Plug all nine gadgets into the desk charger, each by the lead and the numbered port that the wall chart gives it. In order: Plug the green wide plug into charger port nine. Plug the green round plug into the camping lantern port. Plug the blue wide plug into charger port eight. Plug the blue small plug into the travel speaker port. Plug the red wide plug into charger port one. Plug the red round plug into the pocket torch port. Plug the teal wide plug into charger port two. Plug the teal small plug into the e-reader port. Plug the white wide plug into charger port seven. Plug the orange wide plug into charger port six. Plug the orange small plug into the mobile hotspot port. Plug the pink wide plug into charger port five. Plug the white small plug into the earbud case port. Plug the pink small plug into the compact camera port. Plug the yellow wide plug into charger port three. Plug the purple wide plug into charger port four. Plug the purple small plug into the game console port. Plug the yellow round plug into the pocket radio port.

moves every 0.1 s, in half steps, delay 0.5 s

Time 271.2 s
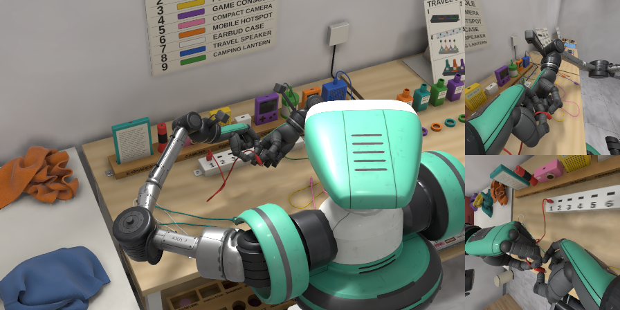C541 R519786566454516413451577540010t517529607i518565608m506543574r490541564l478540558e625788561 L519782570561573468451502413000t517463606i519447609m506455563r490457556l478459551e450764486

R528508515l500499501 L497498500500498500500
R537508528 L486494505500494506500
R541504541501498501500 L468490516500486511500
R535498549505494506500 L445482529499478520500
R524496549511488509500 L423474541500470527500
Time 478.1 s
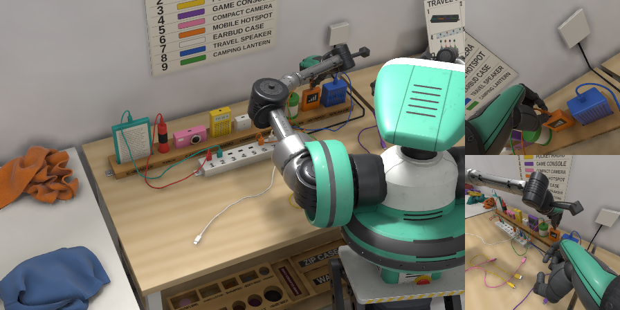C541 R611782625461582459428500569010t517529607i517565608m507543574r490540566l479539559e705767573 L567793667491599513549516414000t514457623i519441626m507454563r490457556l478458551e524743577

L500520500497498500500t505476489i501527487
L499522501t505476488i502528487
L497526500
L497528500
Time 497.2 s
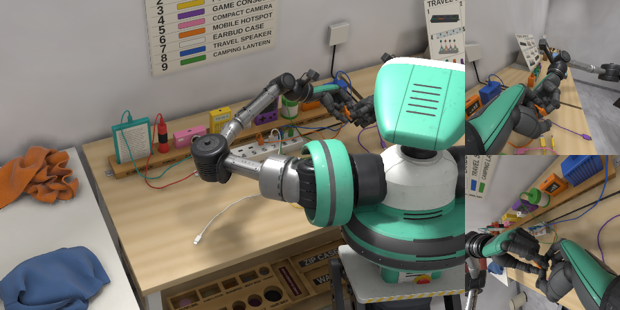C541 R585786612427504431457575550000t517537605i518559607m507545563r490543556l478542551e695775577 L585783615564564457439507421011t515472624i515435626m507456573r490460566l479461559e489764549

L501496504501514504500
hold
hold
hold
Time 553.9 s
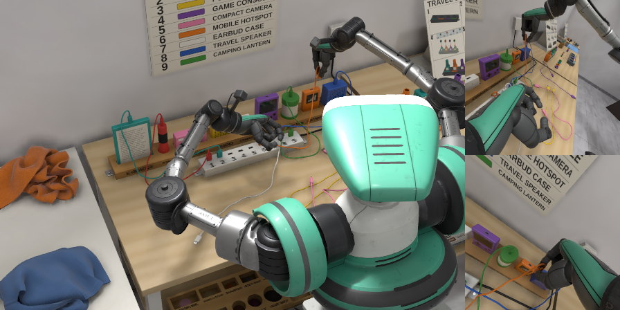C541 R568779662499600499458501591000t515537624i516555626m506545563r490543556l478541551e635743578 L536784585569555454454485413010t517471606i517435608m507457574r490460566l478461560e466758505

hold
L500500500500500500500
hold
hold
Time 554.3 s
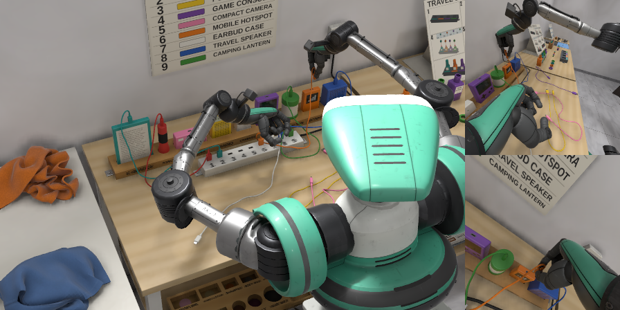C541 R566785668500600500459500591000t515537624i516555626m506545563r490543556l478541551e627745578 L539783587559569457442498418010t517471606i517435608m507457574r490460566l478461560e469757508

R500502500503500503500
R499504499506500503500
R500508497510500507500
R500510497511500509500e535506497
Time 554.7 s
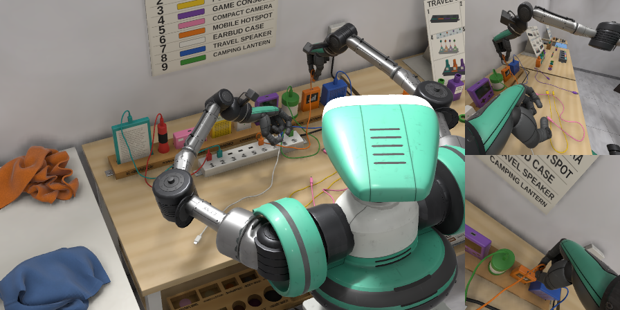C541 R566786668500600500459500591000t515537624i516555626m506545563r490543556l478541551e627746578 L539782587557571458441500419010t517471606i517435608m507457574r490460566l478461560e469757509

R501514499510500510500
R499512499508500509500
R500512497505500506500
hold
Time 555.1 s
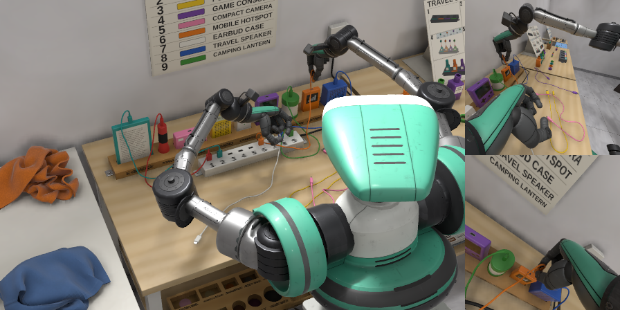C541 R565787668498600503459497591000t515537624i516555626m506545563r490543556l478541551e629746578 L539782587557571458441500419010t517471606i517435608m507457574r490460566l478461560e470757509

R499502499501500501500
hold
hold
hold
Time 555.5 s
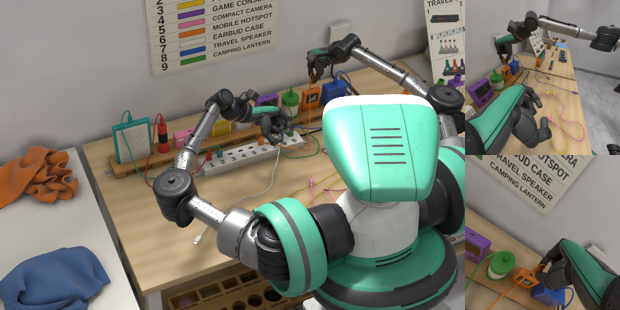C541 R565789668492599510460488591000t515537624i516555626m506545563r490543556l478541551e635748578 L539782587557571458441500419010t517471606i517435608m507457574r490460566l478461560e470757509

hold
R500502500501498501500
R499506499503498503500
R500508497
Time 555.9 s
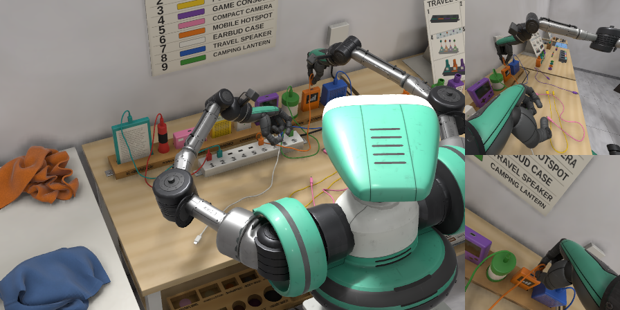C541 R565790667491599511460487591000t515537624i516555626m506545563r490543556l478541551e636749578 L539782587557570458441500419010t517471606i517435608m507457574r490460566l478461560e470757509

R500506497
R500504500
hold
hold
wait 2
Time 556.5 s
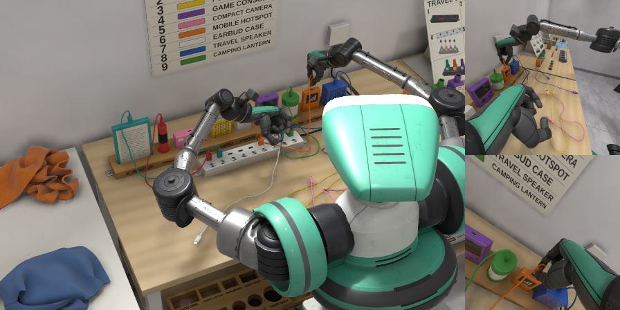C541 R565791667489599511460485590000t515537624i516555626m506545563r490543556l478541551e637750577 L539782587557570458441500419010t517471606i517435608m507457574r490460566l478461560e470757509

hold
hold
R499496499
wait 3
R500500500503502500500t501513496i502487495
R500502500501504501500t501514495i502485494
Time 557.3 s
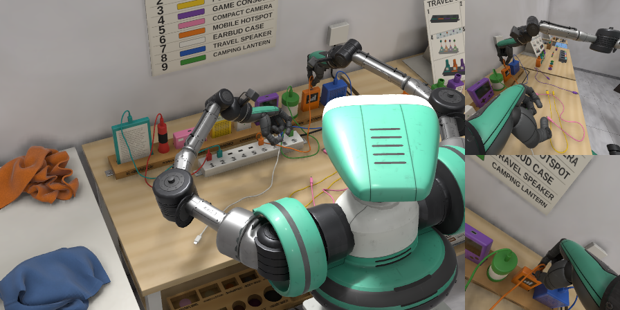C541 R565792667489599511460485590000t515537624i516555626m506545563r490543556l478541551e637750577 L539782587557570458441500419010t517471606i517435608m507457574r490460566l478461560e470757509

R500504500501504501500i503485494
R500506500
R500508500500502500500
R501508499500504500500
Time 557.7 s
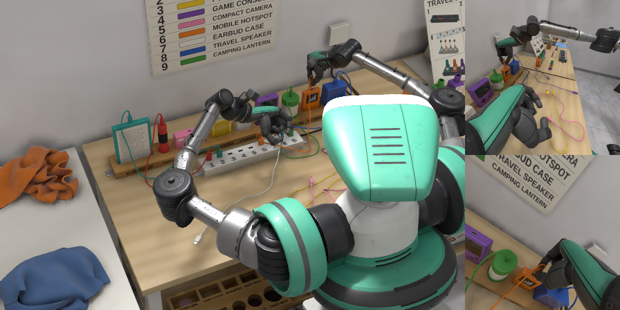C541 R565791667489599512460485590000t515537624i516555626m506545563r490543556l478541551e637750577 L539782587557570458441500419010t517471606i517435608m507457574r490460566l478461560e470757509

R501508499
R501508499
R500508500
L500500500
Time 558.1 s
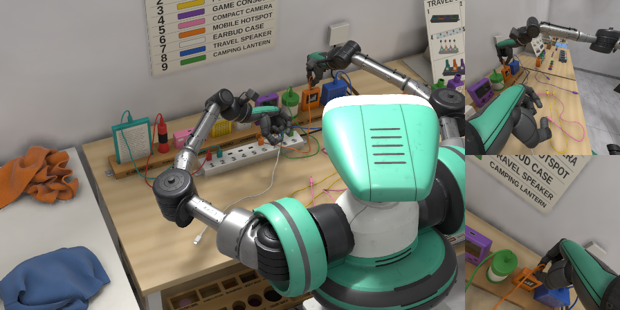C541 R564793667489599513462484591000t515537624i517554626m506545563r490543556l478541551e638750577 L539782587557570458441500419010t517471606i517435608m507457574r490460566l478461560e470757509

hold
R500508500t502514496
hold
hold
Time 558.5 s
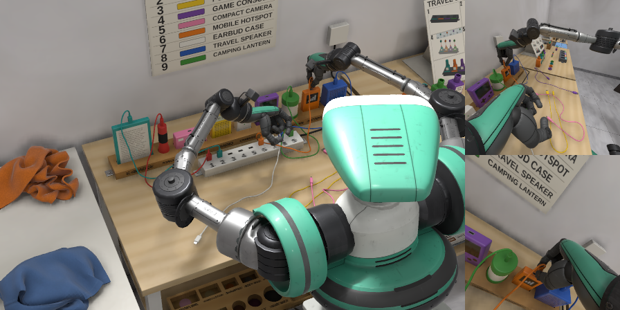C541 R565793667489598513463483592000t515537624i517555626m506545563r490543556l478541551e638751577 L539782587557571458441500419010t517471606i517435608m507457574r490460566l478461560e470757509

R500510500499504499500t504520493i503479491
R500510500499508499500t504522491i503476489
R500512500499510499500
R501516501500510500500
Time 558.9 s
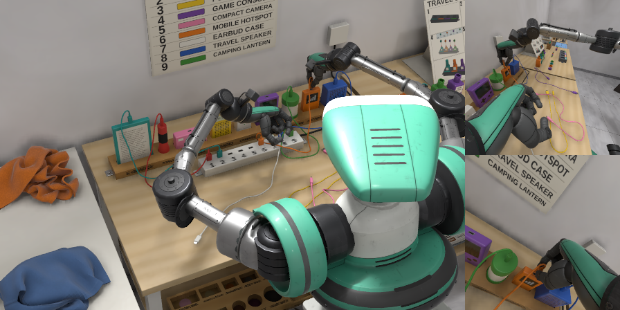C541 R564793667489598513463483592000t515537624i517555626m506545563r490543556l478541551e638751577 L539782587557571458441500419010t517471606i517435608m507457574r490460566l478461560e469757509

R501518501500508500500
R501520499497506500500
hold
hold
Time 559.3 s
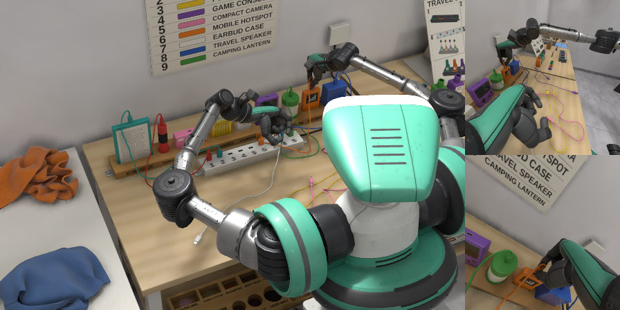C541 R564793667489599514466484593000t515538624i516555626m506545563r490543556l478541551e637751577 L539782587557571458441500419010t517471606i517435608m507457574r490460566l478461560e469757509

hold
R501514501
R501506501
R501500501
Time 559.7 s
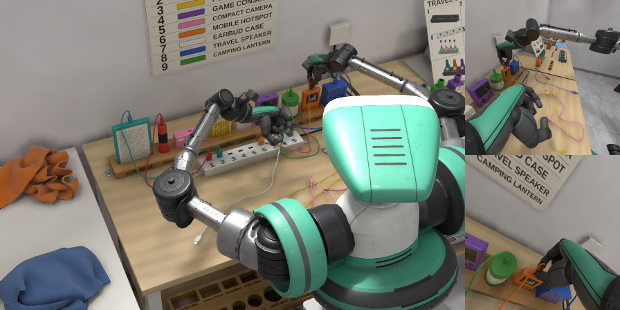C541 R564793667489598514471483594000t515539624i517555626m506545563r490543556l478541551e637751577 L539782587557571458441500419010t517471606i517435608m507457574r490460566l478461560e469757509

R500494500
R500490500
R500486500
hold
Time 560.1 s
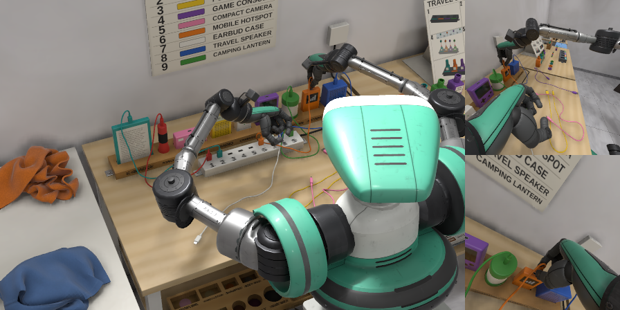C541 R564793667489598514471484594000t515538624i517555626m506545563r490543556l478541551e637751577 L540782587557571458441500419010t517471606i517435608m507457574r490460566l478461560e469757509

hold
hold
hold
hold
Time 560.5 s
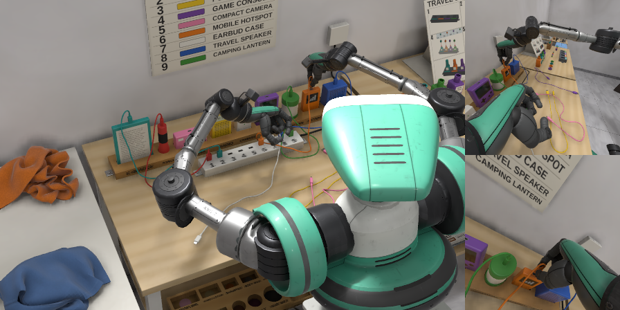C541 R564792667490599513471485595000t515538624i517555626m506545563r490543556l478541551e637750577 L539782587557570458441500419010t517471606i517435608m507457574r490460566l478461560e469757509

R503500497501492501500
R503502497501486501500
R503504497
R501504499500496503500
R500506500
R500506500
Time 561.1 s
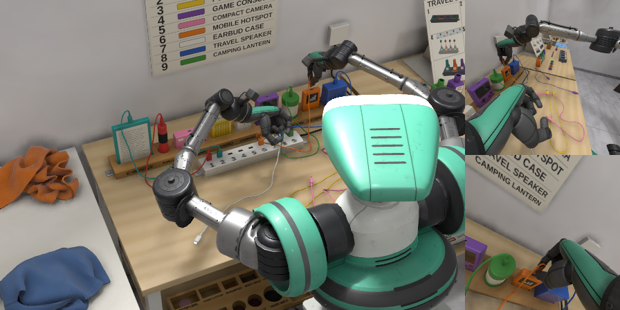C541 R564791667490599513471484594000t515538624i517555626m506545563r490543556l478541551e637750577 L539782587557571458441500419010t517471606i517435608m507457574r490460566l478461560e469757509

R499506499
R501506499
R501508499
R501512499
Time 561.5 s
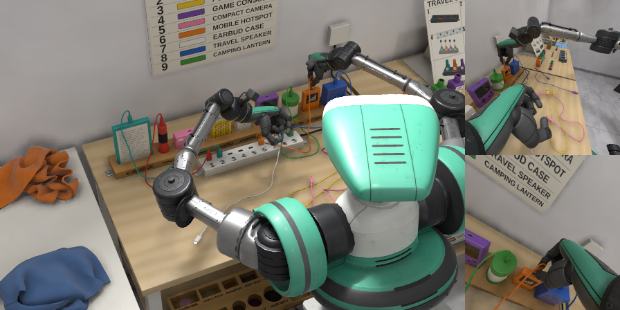C541 R565792667488598513465483592000t515538624i517555626m506545563r490543556l478541551e639751577 L539782587557570458441500419010t517471606i517435608m507457574r490460566l478461560e469757509

R500514500
R501516501
R501518501
R501520501
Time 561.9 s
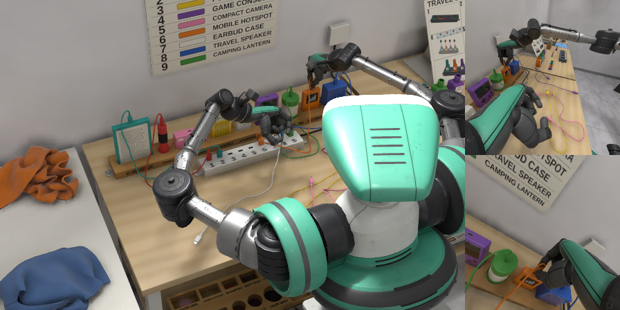C541 R565793667487598513465483592000t515538624i517555626m506545563r490543556l478541551e639751577 L539782587557571458441500419010t517471606i517435608m507457574r490460566l478461560e469757509

hold
hold
hold
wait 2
R501512501e499494501
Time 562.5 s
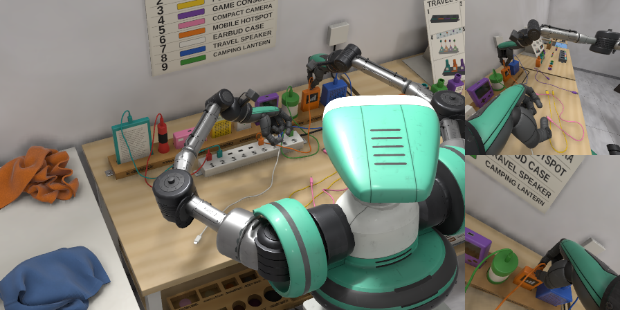C541 R565794667487598514466482592000t515539624i517555626m506545563r490543556l478541551e639752577 L540782587557571458441500419010t517471606i517435608m507457574r490460566l478461560e469757509

R501504501
R501498501
R501492501
R500490500
Rt505521491
R499496499
R497500500
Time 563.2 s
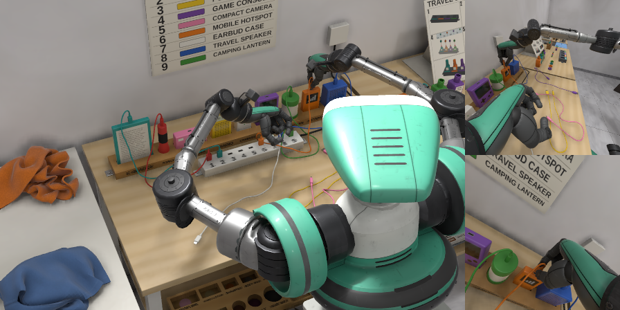C541 R565793667487598514465483592000t515538624i517555626m506545563r490543556l478541551e639751577 L540782587557571458441500419010t517471606i517435608m507457574r490460566l478461560e469757509

R499504501
R500506500
R501506499
R501508499
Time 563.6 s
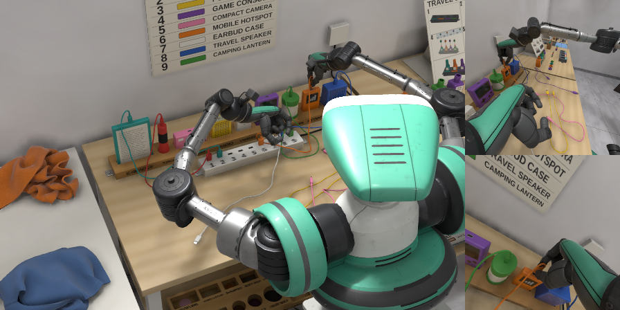C541 R565792667487598513465483592000t516538624i517555626m506545563r490543556l478541551e639750577 L539782587557571458441500419010t517471606i517435608m507457574r490460566l478461560e469757509

R500510500
R500512500t501521491
R500514500
R500516500
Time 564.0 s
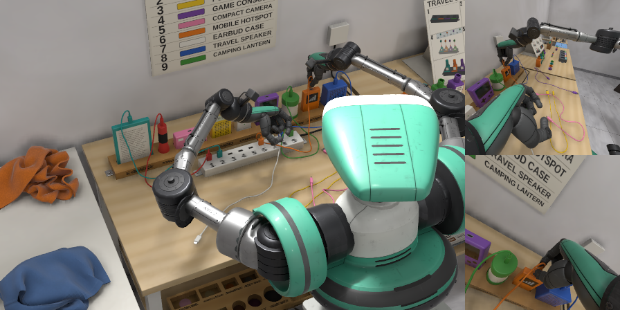C541 R564793667487598513466483592000t517538624i517555626m506545563r490543556l478541551e638750577 L539782587557571458441500419010t517471606i517435608m507457574r490460566l478461560e469757509

R501518501499500499500
R501520501
hold
hold
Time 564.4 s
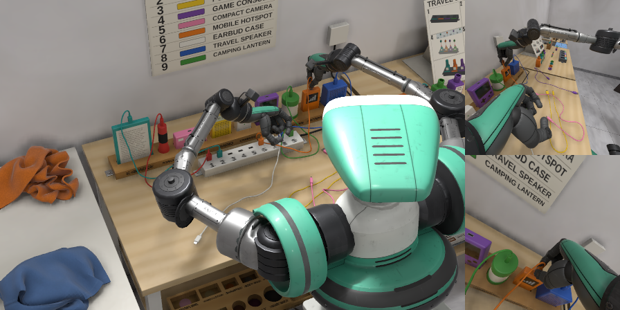C541 R564793667487598514466483592000t517538624i517555626m506545563r490543556l478541551e638751577 L539782587557571458441500419010t517471606i517435608m507457574r490460566l478461560e469757509

hold
hold
hold
R501512499
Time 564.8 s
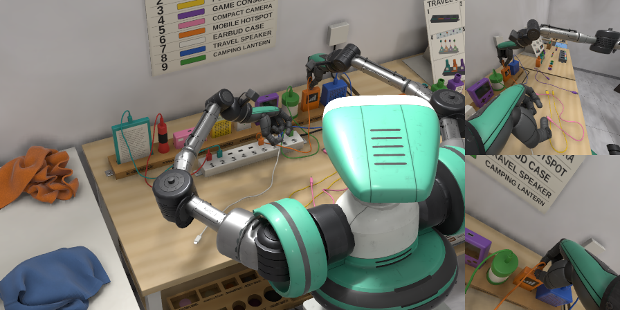C541 R564794667487598514465482592000t517539624i517555626m506545563r490543556l478541551e638751577 L539782587557571458441500419010t517471606i517435608m507457574r490460566l478461560e469757509

R501504499
R501498501
R501492501
R504490502
R506492500t500521492i504475488
R506498500
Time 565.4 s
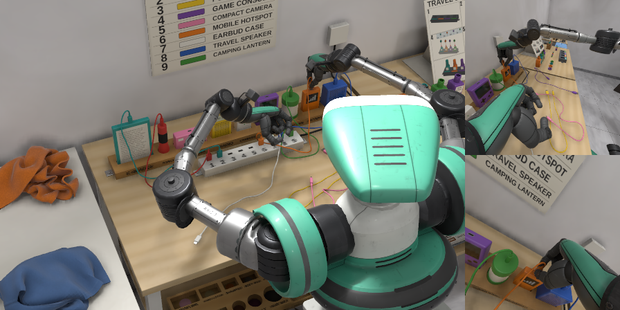C541 R564793667487598514465483592000t517539624i517555626m506545563r490543556l478541551e638751577 L539782587557571458441500419010t517471606i517435608m507457574r490460566l478461560e469757509

R503502500
R500504500
R500506500
R500506500
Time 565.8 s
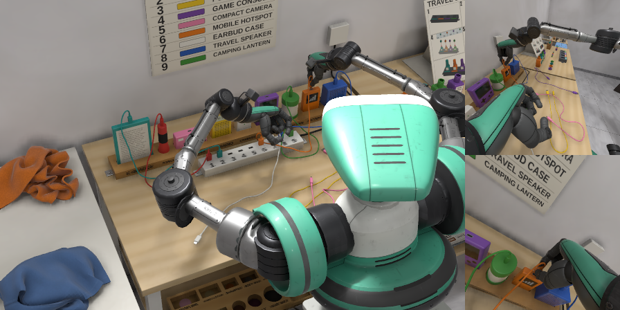C541 R565792667488598513465483592000t517538624i517555626m506545563r490543556l478541551e639751577 L539782587557570458441500419010t517471606i517435608m507457574r490460566l478461560e469757509

R501508499
R500508500
R500512500
R500514500
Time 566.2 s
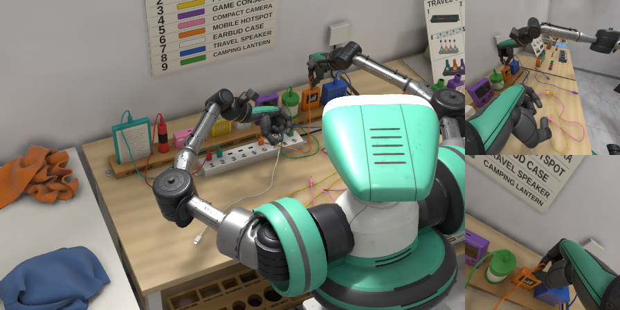C541 R565793667488598513465483592000t516538624i517555626m506545563r490543556l478541551e639751577 L539782587557571458441500419010t517471606i517435608m507457574r490460566l478461560e469757509

R500518500
R500518500
R500520500
hold
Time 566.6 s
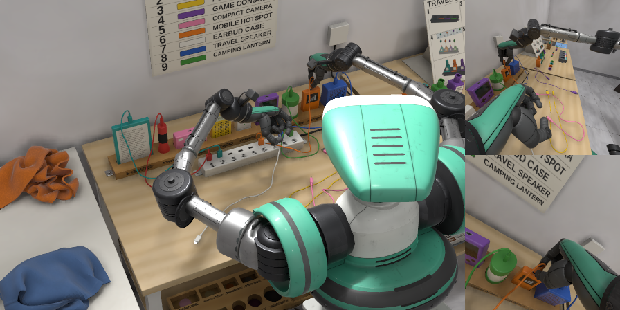C541 R565793667487598513465483592000t515538624i517554626m506545563r490543556l478541551e639751577 L539782587557571458441500419010t517471606i517435608m507457574r490460566l478461560e469757509

hold
hold
hold
hold
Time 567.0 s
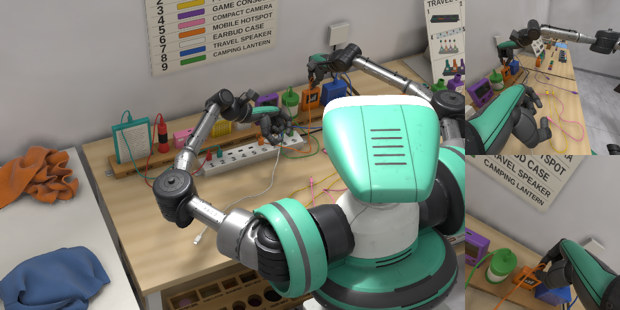C541 R565793667487598514466482592000t515538624i517554626m506545563r490543556l478541551e639751577 L540782587557571458441500419010t517471606i517435608m507457574r490460566l478461560e469757509

R501512501
R501504501
R501498501
R500492500
R499490496
R497492494
hold
R499502499
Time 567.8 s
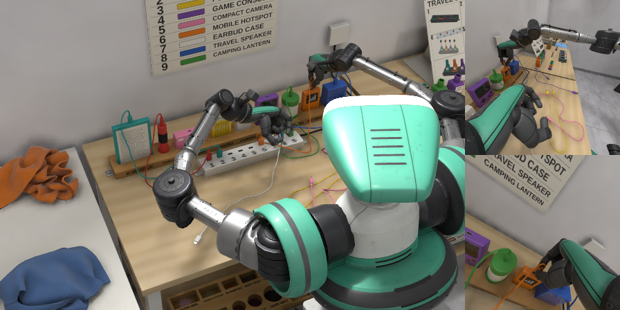C541 R565793667487598514465483592000t515538624i517554626m506545563r490543556l478541551e639751577 L540782587557571458441500419010t517471606i517435608m507457574r490460566l478461560e469757509

R499504499
R500506500
R500506500
R500508500
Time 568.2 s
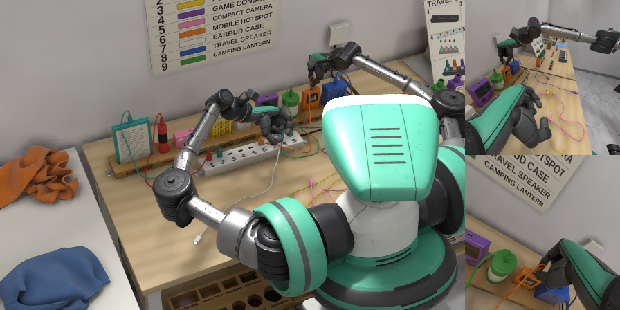C541 R565792667488598513465483592000t515538624i517554626m506545563r490543556l478541551e639751577 L539782587557571458441500419010t517471606i517435608m506457574r490460566l478461560e469757509

R500510500
R500512500
R500514500
R500516500
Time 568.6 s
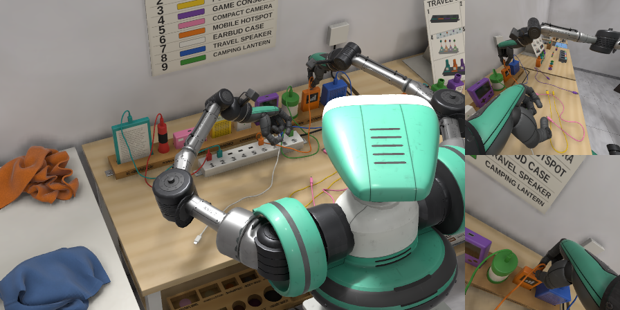C541 R565793667488598513465483592000t515538624i517554626m506545563r490543556l478541551e639751577 L539782587557571458441500419010t517471606i517435608m507457574r490460566l478461560e469757509

R501516501
R501518501
hold
hold
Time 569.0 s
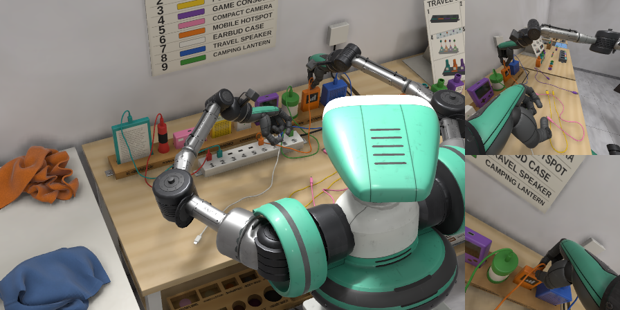C541 R565793667487598513465483592000t515538624i517554626m506545563r490543556l478541551e639752577 L539782587557571458441500419010t517471606i517435608m507457574r490460566l478461560e469757509

hold
hold
Rt503522491i504476489
hold
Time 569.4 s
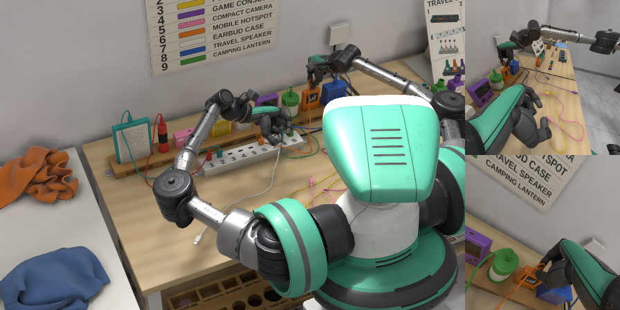C541 R565794666487598514465483592000t515538624i517554626m506545563r490543556l478541551e639752577 L539782587557571458441500419010t517471606i517435608m506457574r490460566l478461560e469757509

hold
R501516501t503526489i505472486
R501518501t503526488i505471485
R501520501
R501522501
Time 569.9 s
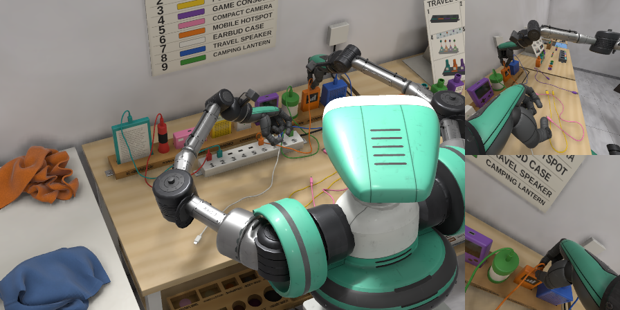C541 R565794666487598514465483592000t515538624i517555626m506545563r490543556l478541551e639752577 L540782587557571458441500419010t517471606i517435608m507457574r490460566l478461560e469757509

R501526501
R501528501e500500500
R503530503
R503528503
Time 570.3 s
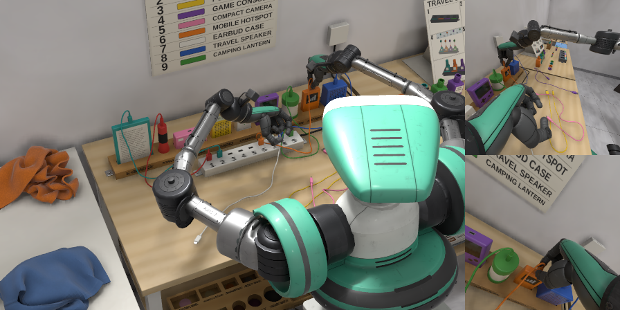C541 R565794666487598514465483592000t515538624i516555626m506545563r490543556l478541551e639752577 L540782587557571458441500419010t517471606i517435608m507457574r490460566l478461560e469757509

hold
R501526499
hold
hold
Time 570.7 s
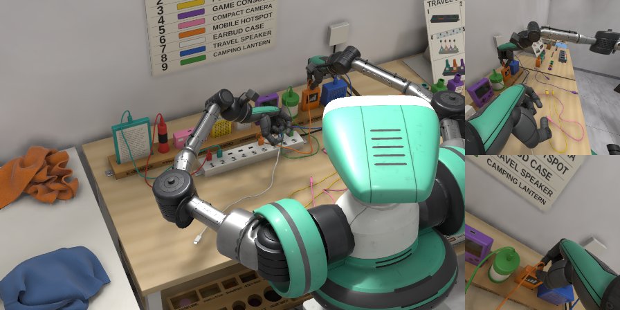C541 R565795666487598514465482592000t515539624i516555626m506545563r490543556l478541551e639752577 L539782587557571458441500419010t517471606i517435608m507457574r490460566l478461560e469757509

R501514501t502519493i504477490
R500502500t501507498i501492497
R500502500t500499500i500501500
R500500500i500501500
R500494500t500498500i500501500
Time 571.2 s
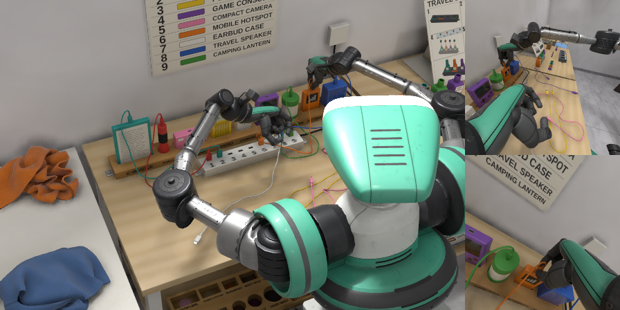C541 R565795667487598514466482592000t515539623i516555626m506545563r490543556l478541551e639752577 L540782587557571458441500419010t517471606i517435608m507457574r490460566l478461560e469757509

R500484500t500498500i500501500
R500474500t500495500i499506499m500500502r500499501l500499501
R501466499t500491500i499508499r500499502l501498503
R501464499t500493500m500499507r500498506l500499505
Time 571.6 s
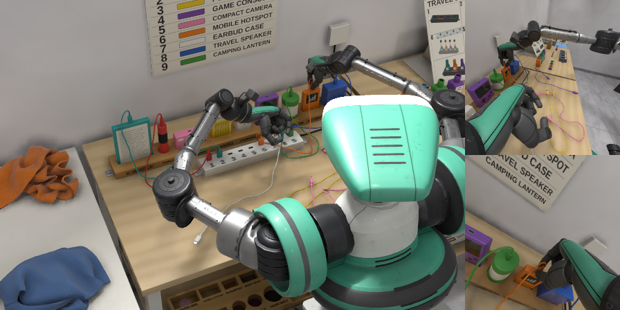C541 R565795667488598513465483592000t515538624i516557626m506545563r490543556l478541551e639751577 L539782587557570458441500419010t517471606i517435608m507457574r490460566l478461560e469757509

R500466500m500499504r500499504l500499504
R499480499m500498505r500497504
Ri500499500m500499504r500498504l501500502
hold
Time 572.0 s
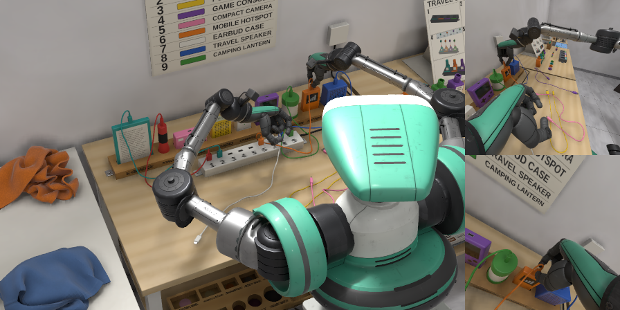C541 R565792667488598513465483592004t515534624i516561626m506545564r490543556l478541551e639750577 L539782587557571458441500419010t517471606i517435608m507457574r490460566l478461560e469757509

Rm500500502l501500502
R501498499m500501502r500501501l500500502
R506492489r500501501
R511484476r500501501
